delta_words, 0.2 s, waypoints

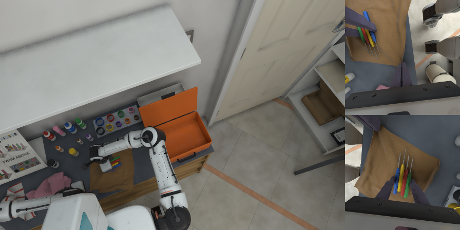R -351 1266 258, 0 100 0, -47 0 88, 56. L -439 1254 102, -4 99 13, 36 14 -92, 2. Base. Camera 1281, 0 91 40, 100 1 0

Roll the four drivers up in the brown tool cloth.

R right 0 close 3 L right 0 open 1 B500500500
